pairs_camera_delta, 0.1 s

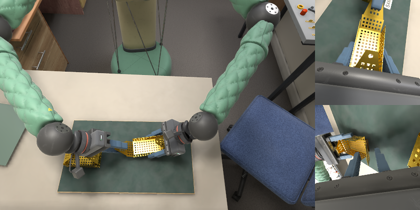R -127 145 666, 70 26 67, -71 42 57, 34. L -23 146 699, -78 39 49, -14 -87 48, 58. Camera 723, 3 -48 -88

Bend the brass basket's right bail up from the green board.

R: position x=+0 y=+1 z=+1 rotation rx=-0.2 ry=-0.8 rz=-0.2 grip=-34 | L: position x=+0 y=+1 z=+1 grip=-2
